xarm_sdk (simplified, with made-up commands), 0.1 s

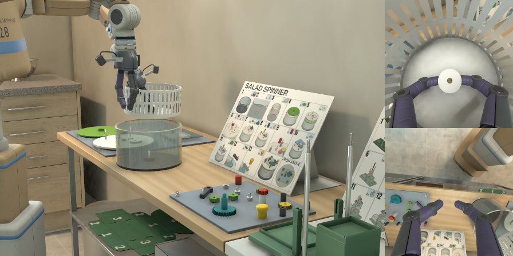R 469 -129 251, -1 0 -100, -60 80 1, 22, tips 0 -19 146, 0 19 146. L 484 292 159, 45 6 -89, 13 -99 0, 31, tips 0 26 130, 0 -22 130. Base. Camera 758 -1626 500, -7 98 -21, 100 7 -1
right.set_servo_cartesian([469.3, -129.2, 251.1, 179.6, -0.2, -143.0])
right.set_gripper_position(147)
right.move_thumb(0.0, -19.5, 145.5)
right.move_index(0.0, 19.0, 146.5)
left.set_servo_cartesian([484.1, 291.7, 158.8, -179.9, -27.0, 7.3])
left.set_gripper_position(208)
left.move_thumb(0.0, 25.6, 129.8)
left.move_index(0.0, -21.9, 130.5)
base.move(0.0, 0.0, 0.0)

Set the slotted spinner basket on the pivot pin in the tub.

right.set_servo_cartesian([469.2, -129.2, 251.2, 179.6, -0.2, -143.0])
right.set_gripper_position(151)
right.move_thumb(0.0, -20.2, 145.6)
right.move_index(0.0, 19.1, 146.4)
left.set_servo_cartesian([485.0, 225.0, 158.6, -180.1, -28.0, -0.1])
left.set_gripper_position(110)
left.move_thumb(0.0, 9.9, 121.9)
left.move_index(0.0, 3.2, 116.0)
base.move(-0.2, 0.2, 0.0)
